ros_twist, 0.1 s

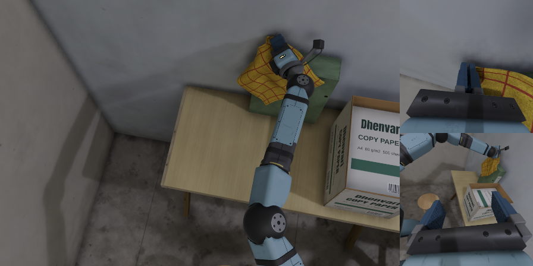R 385 -52 509, 33 91 -26, 89 -21 40, 94. L 924 540 425, 88 47 -11, 14 -46 -88, 3. Camera 205 585 1459, 35 11 -93, 20 -98 -4

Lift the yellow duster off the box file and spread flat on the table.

right_twist: {linear: {x: 0.000, y: 0.000, z: 0.000}, angular: {x: 0.00, y: 0.00, z: 0.00}}
right_gripper: {position: 0.094}
left_twist: {linear: {x: 0.000, y: 0.000, z: 0.000}, angular: {x: 0.00, y: 0.00, z: 0.00}}
left_gripper: {position: 0.000}
